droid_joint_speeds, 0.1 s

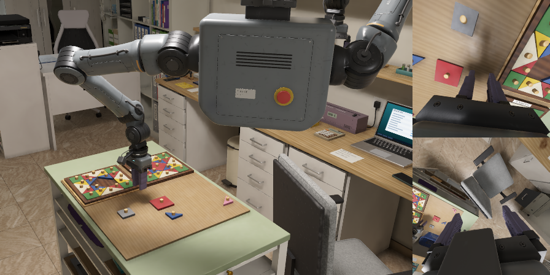R joints 141 29 -129 98 -75 41 149, 496 -219 531, 0 0 -100, 0 -100 0, 94. L joints 21 83 -72 113 -44 -24 74, 233 438 69, 0 1 -100, 57 82 1, 30. Torso joints 707. Base. Camera -1138 -34 866, 91 15 -39, 17 -99 2

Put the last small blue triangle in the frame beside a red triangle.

[0.00, 0.00, 0.00, 0.00, 0.00, 0.00, 0.00, 0.00, 0.35, -0.13, -0.67, 0.44, 0.12, -0.52, 0.34, 0.68, 0.000, 0.000, 0.000, 0.00]
